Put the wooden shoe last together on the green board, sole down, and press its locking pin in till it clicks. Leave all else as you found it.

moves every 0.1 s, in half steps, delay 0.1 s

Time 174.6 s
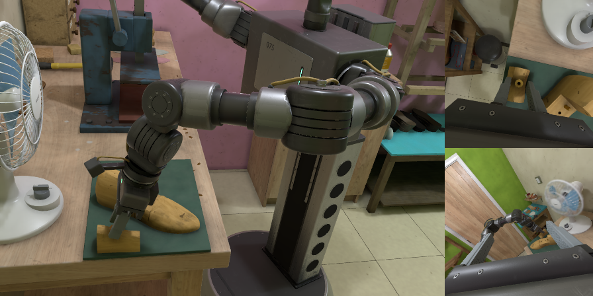C531 R480546497491515401407535513110e445560603 L461646395467594494481500598033e543570385

hold
hold
hold
hold
hold
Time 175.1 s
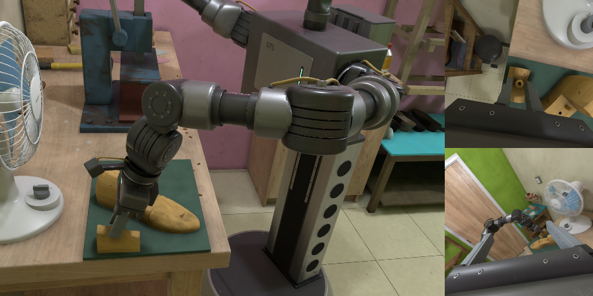C531 R480546497491515401407535513110e445560603 L461646395467594494481500598019e543570385

hold
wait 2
L502492500
L502484500
L506472501
L512462503500504500500
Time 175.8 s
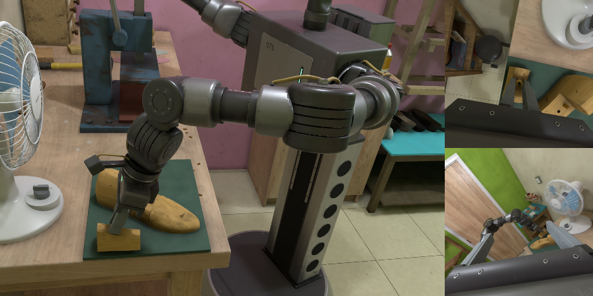C531 R480546497491515401407535513110e445560603 L462644395466594494481500598015e543568385

L520450513500510500500
L525442524500518500500
L528446539500528500500
L529458550500534498500
L523472559500538500500
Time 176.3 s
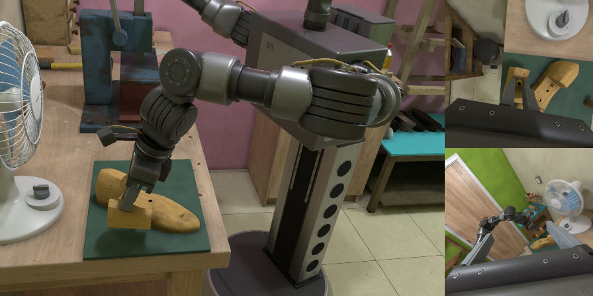C531 R480546497491515401407534513110e445560603 L468631402466594499499500600015e549561383

L518484562500538500500
L514494563500538500500
L510502562502538499500
L501508556502532500500
L496512544500524500500
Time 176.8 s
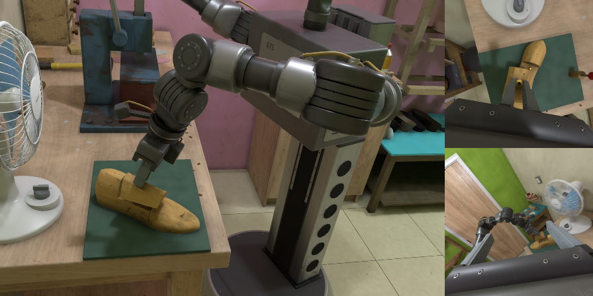C531 R480546497491515401407535513110e445560603 L471630416467594510528500596015e550560384

L491512531500516500500
L490510518
L492506506
hold
hold
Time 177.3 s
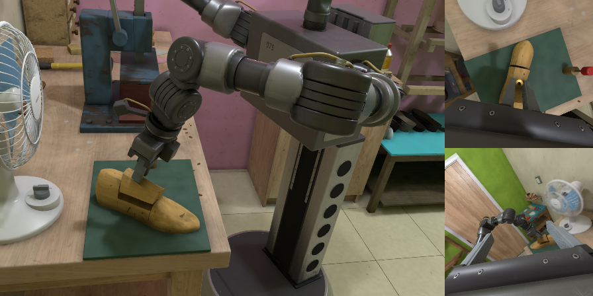C531 R479546497491515401407535513110e445560603 L469632421468594513537500593015e546561385

hold
L498500501500502500500
L495504503e497496503
L495508503
L496508501
L498510501502500500500
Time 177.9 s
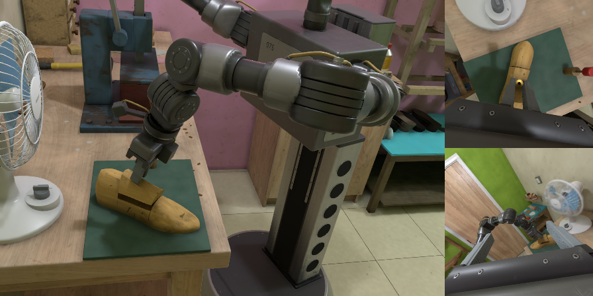C531 R480546497491515401407535513110e445560603 L468633422469594513538500593015e545561386

L500512500
L500512500
L500510500
L500510500
L500510500
